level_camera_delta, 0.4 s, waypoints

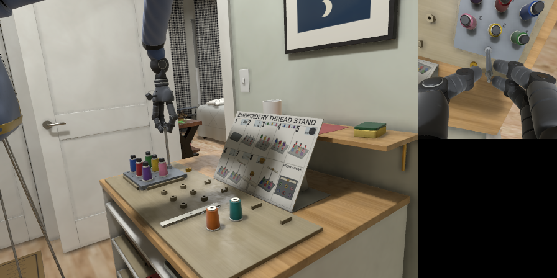R -199 205 1237, 0 100 0, -72 0 69, 16, tips 0 -20 177, 15 18 178, -15 19 178. Camera 422, -2 21 98, 100 8 0

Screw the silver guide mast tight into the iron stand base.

R496501502500409501499t500500500i500500500m500500500
